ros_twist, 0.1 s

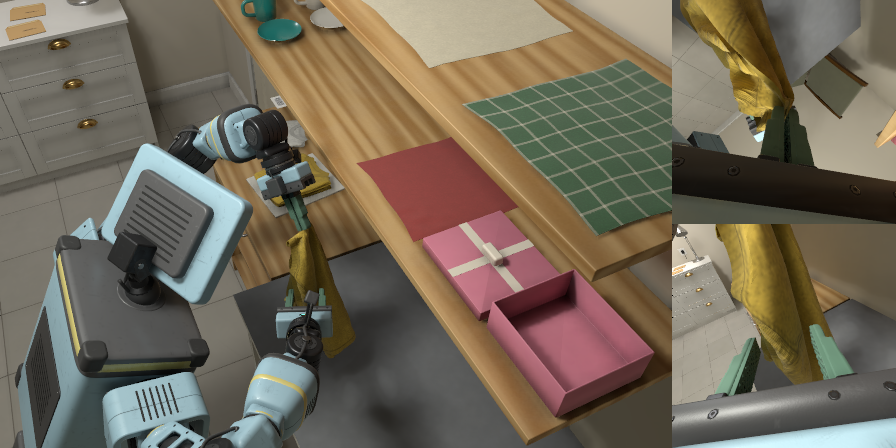R 445 -112 354, 39 87 -30, 91 -41 1, 55. L 477 -36 489, 9 -61 -78, 60 -60 54, 3. Base. Camera 157 -948 1449, 28 65 -71, 91 -42 -2

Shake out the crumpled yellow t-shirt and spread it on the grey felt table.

right_twist: {linear: {x: 0.019, y: 0.042, z: -0.016}, angular: {x: 0.00, y: 0.00, z: 0.00}}
right_gripper: {position: 0.055}
left_twist: {linear: {x: 0.000, y: 0.000, z: 0.000}, angular: {x: 0.00, y: 0.00, z: 0.00}}
left_gripper: {position: 0.003}
cmd_vel: {linear: {x: 0.000, y: 0.000}, angular: {z: 0.00}}
